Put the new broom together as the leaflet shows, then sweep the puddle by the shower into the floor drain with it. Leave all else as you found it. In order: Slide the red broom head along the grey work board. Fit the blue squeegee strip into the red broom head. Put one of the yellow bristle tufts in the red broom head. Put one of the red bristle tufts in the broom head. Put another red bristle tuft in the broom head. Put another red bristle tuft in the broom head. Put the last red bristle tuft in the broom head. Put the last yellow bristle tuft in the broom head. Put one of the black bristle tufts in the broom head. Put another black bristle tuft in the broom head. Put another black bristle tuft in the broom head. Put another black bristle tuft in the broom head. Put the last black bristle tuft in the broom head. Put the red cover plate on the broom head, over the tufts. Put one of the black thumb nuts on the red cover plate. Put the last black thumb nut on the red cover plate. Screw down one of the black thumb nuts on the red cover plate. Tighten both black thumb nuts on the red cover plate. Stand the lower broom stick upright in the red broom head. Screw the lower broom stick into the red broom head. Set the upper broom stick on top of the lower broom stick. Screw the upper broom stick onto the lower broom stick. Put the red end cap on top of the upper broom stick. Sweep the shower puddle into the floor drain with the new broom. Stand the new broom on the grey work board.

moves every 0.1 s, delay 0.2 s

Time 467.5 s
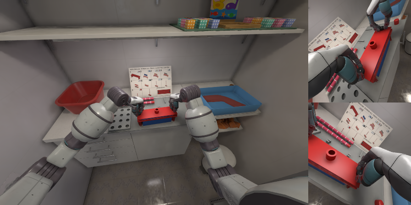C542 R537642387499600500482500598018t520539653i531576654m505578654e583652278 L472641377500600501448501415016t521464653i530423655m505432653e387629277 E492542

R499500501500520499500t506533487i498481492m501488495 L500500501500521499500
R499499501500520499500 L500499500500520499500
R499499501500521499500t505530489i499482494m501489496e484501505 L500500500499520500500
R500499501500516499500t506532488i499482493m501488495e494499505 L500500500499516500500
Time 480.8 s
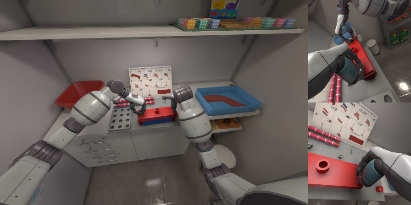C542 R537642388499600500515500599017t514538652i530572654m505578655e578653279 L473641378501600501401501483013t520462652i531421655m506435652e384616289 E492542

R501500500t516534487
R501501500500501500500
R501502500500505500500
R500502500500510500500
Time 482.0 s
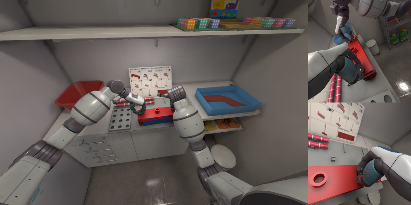C542 R538642388499600501543499590017t517538653i530572654m505578655e571654280 L473641378501600500401501484013t521461652i528420656m505436652e384616289 E492542

hold
R500501500500503500500 Lt508470489i495528488m500504498
R500501500500508500500
R500501500500513500500t517534487
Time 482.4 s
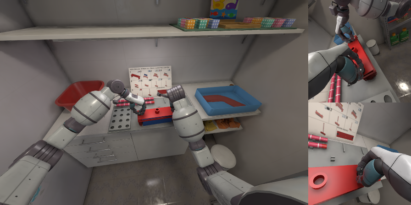C542 R538642388499600500544500590017t517538652i530572654m505578654e571654281 L473641378501600501401501483011t518460652i534422656m506435653e384616289 E492542

R500501500499516500500 Lt510470489i496529488
R500501500499516499500
R500501499500516499500
R500501499500515500500t494523490i500485494m501487496
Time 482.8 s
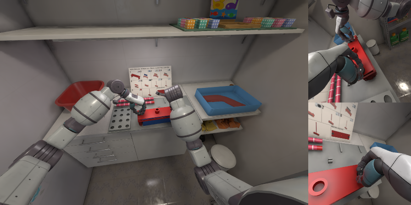C542 R537642388499600501556500583017t519538653i530572654m505578654e567654282 L473641378501600501401501484012t519461652i533422656m506435653e384616289 E492542

Rt492519492m501488497 Lt509472490i497527489m501501500
Lt508477492i497524490m500499500
Rt493521491i498485494m501487496 Lt508479493i497523491m500499500
Rt493522490i498484493m501487495
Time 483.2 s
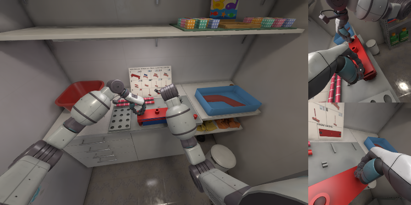C542 R538643388499600501570500571000t533552649i531566652m505574654e561654284 L473641378501600500401501484012t520461652i532422656m506436653e384616289 E492542

R500500500500500500500m501487495 Lm500499501
Ri500484493m501487495
Rt494523490
Rm502487495
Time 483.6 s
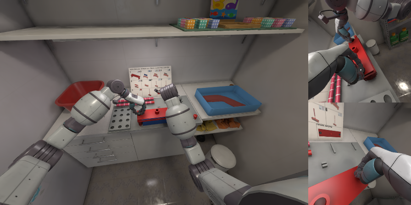C542 R538642388500600501570500571000t533552650i529565652m505573654e561653284 L473641378500600500401500484013t522462653i531422655m506435653e384616289 E492542

Ri501483493
Rt496518492i501485493m501489495 Lt503487497i499513496
Rt493502499i501498498m500499498 Lt500499500i500501500
Rt489482503i500514501m500510500 Lt500500499i500499500
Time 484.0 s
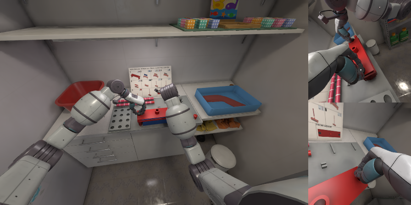C542 R538642389500600501571499571000t533553649i528566653m506571654e561653284 L473641377500600500401500484014t522463653i531422655m506435653e384616289 E492542

Rt489473504i501517502m500517501 Lt500500499i500499500m500499500
Rt492475503i500518502m500515501 Li500499500m500498500
Rt494483501i500513501 Lt500501500
Rt498494500i500509500 Lt500504500i500496499m500495499
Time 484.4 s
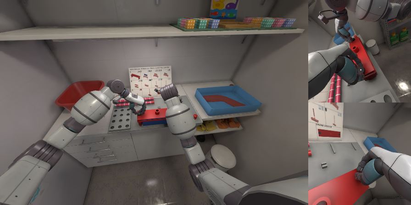C542 R538642388500600501571500571027t524535653i530580654m506583654e561653284 L473641378500600501401500484018t521465652i531419656m506434654e384616289 E492542

Rt500501500 Lt500508501i499494499m500488500
Lt500509501i499492499m500480501
Rt501504500i500499500 Lt500506500i499496499m500483501
Ri500497500 Lt500501500i499499500m500491501
